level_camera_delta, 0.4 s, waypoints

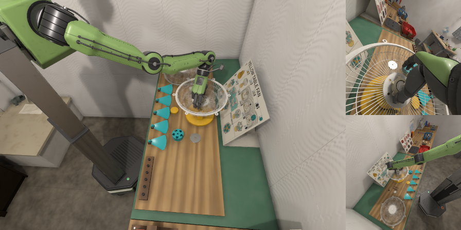R 102 720 646, 2 100 -2, -44 -1 -90, 88, tips 14 -5 124, 23 97 126, 6 98 125, -10 40 66. Base. Camera 887, -5 79 61, 100 7 0

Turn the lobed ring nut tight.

R512500468496504496499t503501501i500500500m500500500r500500500 B500500500
